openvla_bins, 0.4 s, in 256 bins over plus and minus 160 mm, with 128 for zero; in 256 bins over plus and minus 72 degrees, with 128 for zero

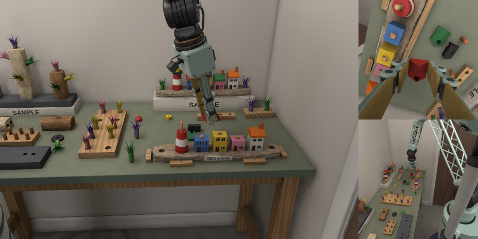R 94 -24 959, 26 80 54, -34 -45 83, 43. Base. Camera 544, -1 -89 -46

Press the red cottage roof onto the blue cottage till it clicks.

105 149 86 128 149 139 48 128 128 128
